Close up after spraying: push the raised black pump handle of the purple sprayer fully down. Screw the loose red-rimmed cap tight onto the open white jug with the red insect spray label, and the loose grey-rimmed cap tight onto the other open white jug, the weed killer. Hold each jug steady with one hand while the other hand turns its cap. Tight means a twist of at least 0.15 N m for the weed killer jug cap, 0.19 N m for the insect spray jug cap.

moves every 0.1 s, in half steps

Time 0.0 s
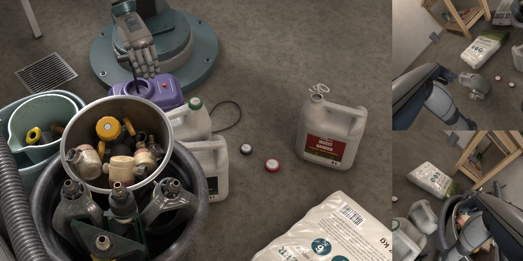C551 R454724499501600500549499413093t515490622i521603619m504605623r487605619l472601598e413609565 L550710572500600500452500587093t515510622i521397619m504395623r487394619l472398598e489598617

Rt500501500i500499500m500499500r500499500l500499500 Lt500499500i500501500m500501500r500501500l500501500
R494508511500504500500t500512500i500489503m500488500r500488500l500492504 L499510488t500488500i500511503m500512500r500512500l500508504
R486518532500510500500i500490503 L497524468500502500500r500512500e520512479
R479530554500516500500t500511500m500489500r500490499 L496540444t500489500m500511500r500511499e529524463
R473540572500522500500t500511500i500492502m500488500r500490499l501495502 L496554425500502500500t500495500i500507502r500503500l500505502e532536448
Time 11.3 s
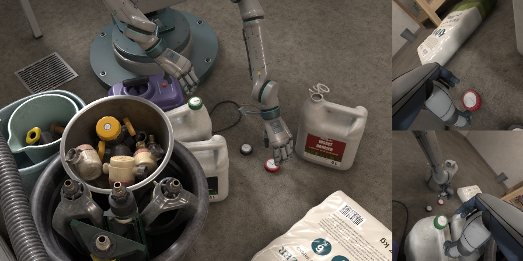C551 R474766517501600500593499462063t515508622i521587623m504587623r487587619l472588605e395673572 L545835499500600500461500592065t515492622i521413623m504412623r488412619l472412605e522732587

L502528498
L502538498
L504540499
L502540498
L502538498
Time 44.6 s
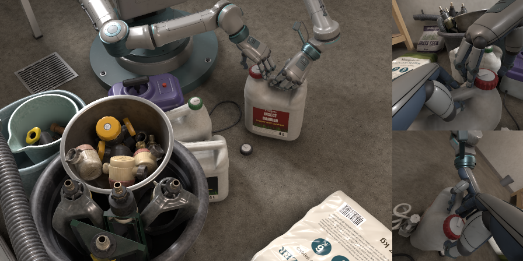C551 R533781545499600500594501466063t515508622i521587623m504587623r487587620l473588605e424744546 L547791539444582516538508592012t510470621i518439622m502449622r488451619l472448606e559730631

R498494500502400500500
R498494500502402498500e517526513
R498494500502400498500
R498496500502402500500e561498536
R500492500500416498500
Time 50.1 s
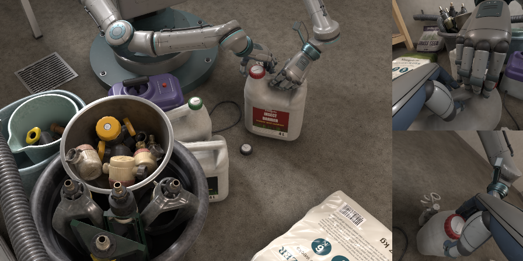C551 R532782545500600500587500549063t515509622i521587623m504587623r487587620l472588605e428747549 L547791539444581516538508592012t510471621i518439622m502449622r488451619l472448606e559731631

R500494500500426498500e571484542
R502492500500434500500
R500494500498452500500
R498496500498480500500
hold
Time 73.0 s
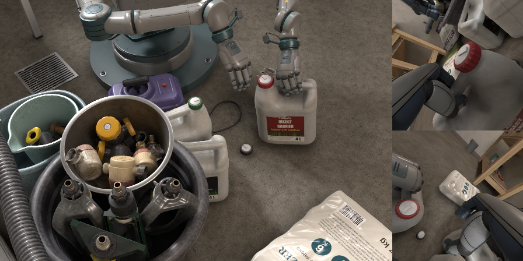C551 R517768522500600500557500418057t515512622i521583623m504584623r488585619l473585605e414725542 L560794531530592474538514591002t520463619i520442622m503451621r488448619l472441608e558711641

R498500502 L544464468
R502522500500502500500e502516500 L547478471
R505550497500504500500e508526500 L549476471l501502500
R509578496498508498500e513540501 L548472469
R511596494498510498500e517546502 L548468467
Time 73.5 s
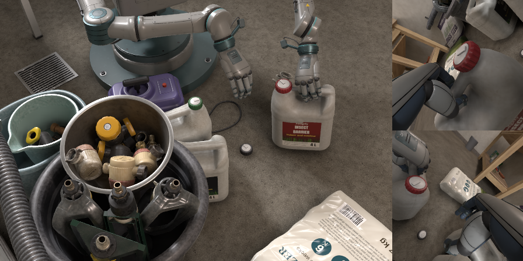C551 R518778521500600500554500416057t515512622i521583623m504584623r488585619l473585605e416730542 L574794523530592474538513592002t521463619i520442622m508450621r488448619l473445607e559721637

R511606494500510500500 L546468467
R511604494500510498500e527550510 L546468467
R513606493500512498500e526554515 L548470467
R513606493500512498500e533554519 L548470467
R513604493498510498500e534550523 L548472467
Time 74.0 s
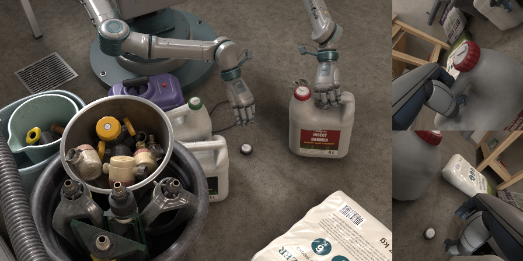C551 R521809519499600501545501411057t515511622i521583623m504584623r488585619l473585605e423744546 L588794515530592474538513591002t521463619i520442622m508450621r488448619l473445607e558729627

R512600491498510498500e535550529 L543476470
R509592494498508498500e533548530 L527492482500498500500
R505578497498506498500e526540527 L511504494
R503558497e519532522 L500510500
R502540498 L497516503
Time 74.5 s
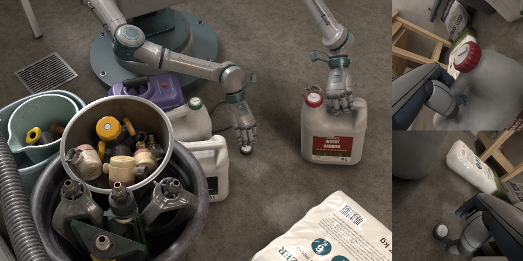C551 R524832517499600500539500408057t515511622i521583623m504584623r488585619l473585605e431755553 L595796510530591473537515592002t520463619i520443622m508451621r488447619l473445607e554736619

R502522500 L493514504
hold
hold
hold
hold
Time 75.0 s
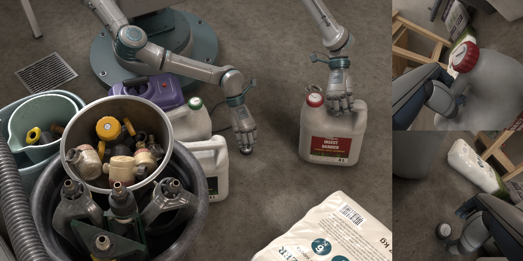C551 R524835517500600500539500408057t515511622i521583623m504584623r488585619l473585605e432757554 L595797510530592473537515592001t519463619i520443622m508450621r488447619l473445607e554736618

hold
R500496500
hold
L493504504
Lt503466480r501507497l500501500
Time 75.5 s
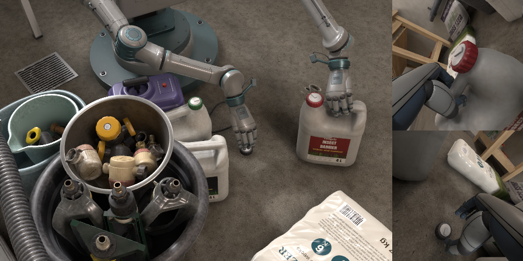C551 R524835517500600500539500408057t515511622i521583623m504584623r488585619l473585605e432757554 L595798510529592473537515592001t519463619i520443622m508450621r488447619l473445607e554737618

hold
hold
L497480503500500500500
hold
Lt501465480r500506498l500501500
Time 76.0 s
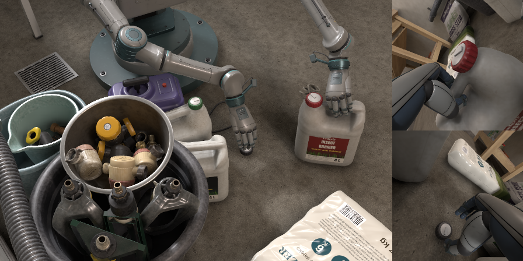C551 R524836517499600500539500408057t515511622i521583623m504584623r488585619l472585605e432757554 L594798511528592473537515592002t521463619i520443622m508450621r488447619l473446607e554736619

L500480500
L497478503500500500500
hold
Lr501507497l500501500
hold
hold
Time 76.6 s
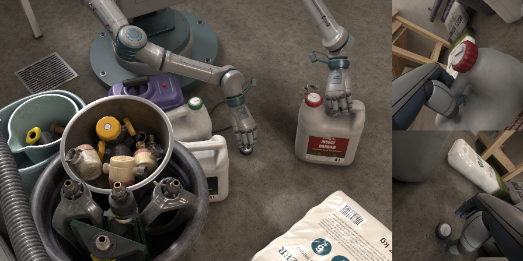C551 R524835517499600500539500408057t515511622i521583623m504584623r488585619l473585605e432757554 L594798511528592473537515592002t521463619i520443622m508450621r487447620l473447607e554736619

L502496500t500481492i501512496m497505498r501503499
Lt499500500i501500500m499500500r500499500
Lt500502500i500498500m500498500r500498500l500497500
Lt500503499i499497500m502497499r500496500l500495501
Lt498508500i499490501m503483502r500482501l500483501
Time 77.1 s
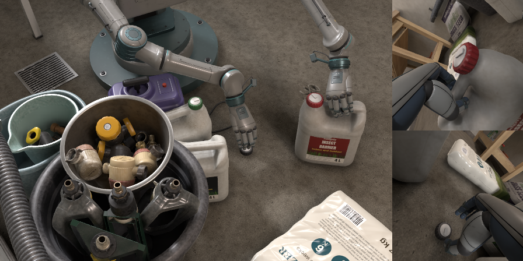C551 R524835517500600500539500408057t515511622i521583623m504584623r488585619l473585605e432757554 L595797510528592472537516591013t521470620i521439622m508445622r487443620l473443607e554736619

Lt495514501i499486501m502478501r500481500l500480500
Lt493515501i500488501m500484500r501487499l500488500
Lt495508501i500494500m497491499r501493499l500492499
Lt498500501l500495499
Lt500496501
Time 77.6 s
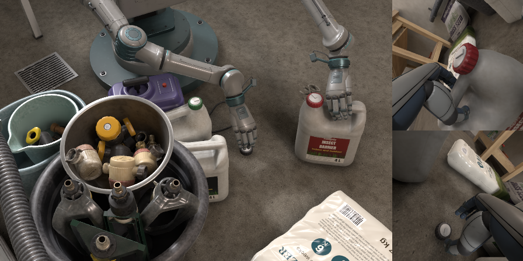C551 R524835517500600500539500408057t515511622i521583623m504584623r488585619l473585605e432757554 L594797511528592473537515592043t515483622i521425623m506425622r488424620l472424607e554736619

L500502500m498499500l500499500
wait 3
Ll500499500
hold
hold
R499518496 L493492506502500498500
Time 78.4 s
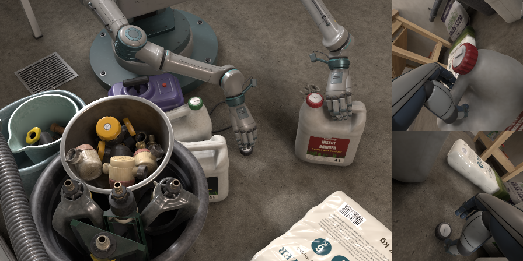C551 R524835517500600500539500408057t515511622i521583623m504584623r488585619l473585605e432757554 L594798511529592473537515592040t515480622i521425623m504425622r488424620l472422607e554736618

R499538494502502500500 L486480509501502496500
R499548496 L485464514
R500548498 L485456514500500500500
R500542500 L488458513
R500532498 L490468510
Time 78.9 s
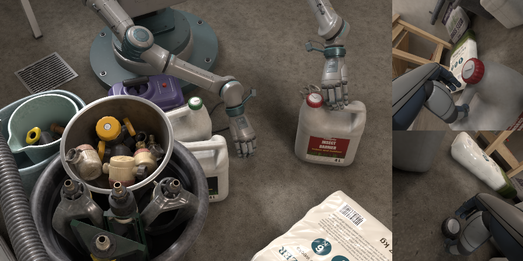C551 R523847517500600501539501408057t515511622i521583623m504584623r488585619l473585605e436762560 L591788514530592473538514591040t515480622i521425623m504425622r488424620l472422607e557729625

R500516500 L493482506
R500504500
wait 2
R500500500
hold
R500502500
hold
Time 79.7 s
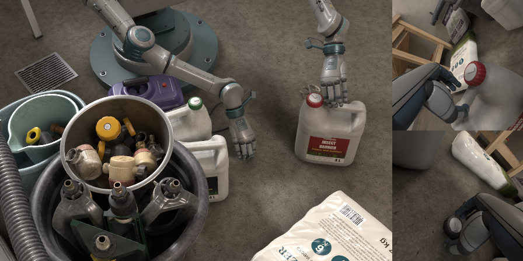C551 R523849516500600500539500408057t515511622i521583623m504584623r488585619l473585605e437763561 L590787515530592474538514591040t515480622i521425623m504425622r488424620l472422607e557727627

R500502500
hold
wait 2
Rt500513500i500490500m500488500r500488500l500489502
hold
Ri500492500m500487500r500488500l500490502
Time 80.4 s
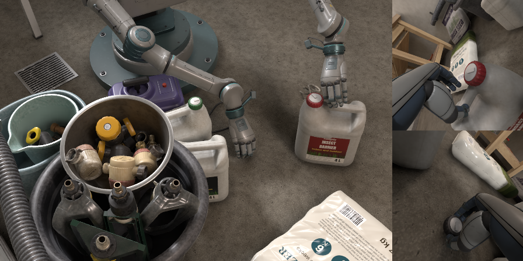C551 R523849516500600500539501408039t515521623i521576623m504574623r488574619l472576607e437763561 L590787515530592474538514591040t515480622i521425623m504425622r488424620l472422607e557727627

Rt500500499i500493500m500494500r500495500l500492501
Rt500497498i500494499m500499499r500494500
Rt501511496i500490498m500498498
Rt502525492i499487497m500494497
Rt503527492i499486497m500493498
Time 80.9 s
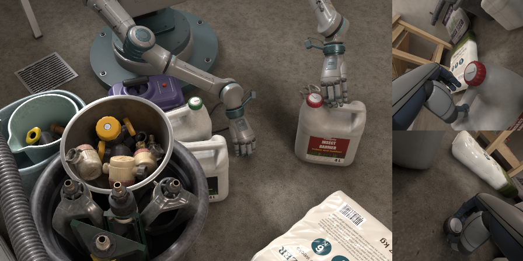C551 R523849516500600500539500408035t515521621i521572623m504571622r488567619l472569608e437763561 L590787515530592474538514591040t515480622i521425623m504425622r488424620l472422607e557727627

R500486500t503527492i499482497m500490498r500498500l500498500
R500462500i500481497r500497500l500496500e480482476
R500432500500500498500i500480496m501489497r500497500e469472462 L500490492493496497500
R500410500500498498500m501490497e466460456 L499472476484490491500
R502410500501496494500e466458458 L497462466479486486500
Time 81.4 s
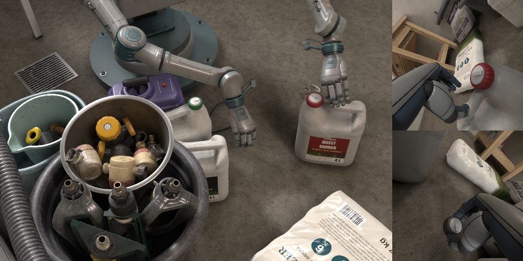C551 R524833516502600500540499408034t515521621i522571623m504570623r488564619l472565608e432757554 L590783511535588468534520592040t515480622i521425623m504425622r488424620l472422607e557726627

R504434501502492489500 L495466466479486486500
R507454503503490487500 L497470470479486488500
R507458503503490487500 L496470470479488490500
R507456503501490485500 L491472469481490490500
R509440502502484479500t504527491e458482476 L468478468485490499500
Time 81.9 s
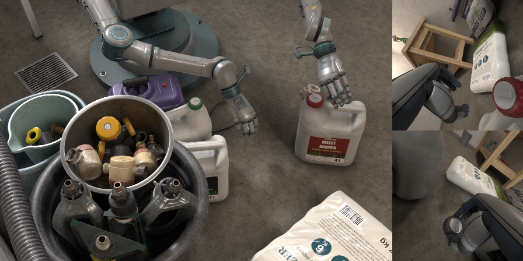C551 R526819517515599502548494412034t515521621i522571623m504570623r488564619l472565608e424750547 L588774502547577458526534590040t515480622i521425623m504425622r488424620l472422607e553714622

R513416503504478471500e445480473 L439480466491490514500
R515400503505476466500e439474474 L416490471498494527500
R517398504504474464500e446476479 L405504476503498534500
R513400501505474466500e447476483 L397512480506500538500
R503402495504476471500e452472486 L395512480508502537500
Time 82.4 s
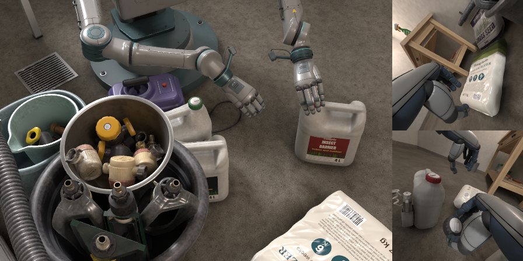C551 R530792518542590511563480425034t515521621i522571623m504570623r488564619l472565608e409744541 L563774495526588460512539591040t515480622i521425623m504425622r488424620l472422607e542703613

R475414481499480486500e448462487 L397510480508502537500
R442438468495486505500e446456489 L397510478508502537500
R422454460493490516500e443454492 L399512479508502537500
R414454455492490520500 L399510479506502538500
R414460455493490522500e449466499 L399516479506502538500
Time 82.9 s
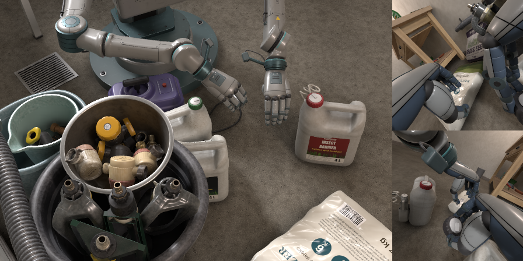C551 R513776508534593511573481434034t515521621i522571623m504570623r488564619l472565608e395732539 L534778490493594466501534594040t515480622i521425623m504425622r488424620l472422607e540705608

R415456457493490522500t505527491i498481496e451472502 L397512480506502538500
R415456457493490522500e458474503 L399512479508500537500
R417456457493490522500e459474507 L399512479508500537500
R416454455491492523500e463474508 L397510480506502538500
R419458456491492523500e471484506 L402516481506502538500
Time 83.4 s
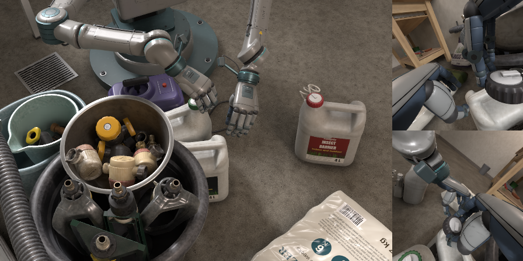C551 R489765497514599505581491442034t517521621i521572623m504569623r488564619l472565608e382725540 L505781484461588473491526596040t515480622i521425623m504425622r488424620l472422607e536713600

R424458459492492520500 L410514481505502534500
R431464464494492518500 L422520482504500528500
R447472473495494515500 L443524484502500518500
R461480480496496511500 L463524488502500508500
R477490489 L482518494500500502500
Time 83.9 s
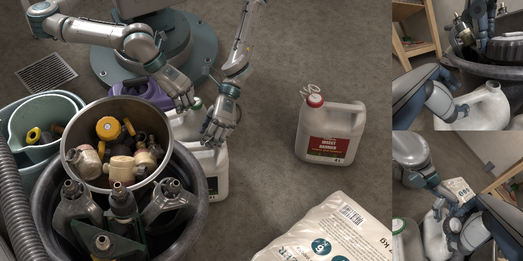C551 R473757489501600500585499447034t517521621i521572623m504569623r488564619l472565608e377721542 L488786481445580476488520597040t515480622i521425623m504425622r488424620l472422607e532723594

R490496494t502526492m501491497
hold
L500500500
hold
L493510497
